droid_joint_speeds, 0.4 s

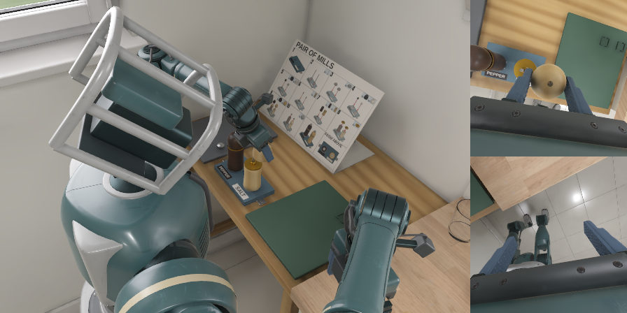R joints -15 130 35 122 -49 82 -133, 333 -250 324, 0 0 -100, 0 -100 0, 110. L joints 100 73 -94 138 -109 86 79, 388 278 202, 41 10 -91, 24 -97 1, 52. Torso joints 450. Base. Camera 15 -558 977, 25 71 -66, 95 -32 2

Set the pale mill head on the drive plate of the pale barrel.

[0.00, 0.00, 0.00, 0.00, 0.00, 0.00, 0.00, 0.00, -0.03, 0.33, 0.04, -0.04, -0.01, -0.01, -0.19, 0.61, 0.000, 0.000, 0.000, 0.000]
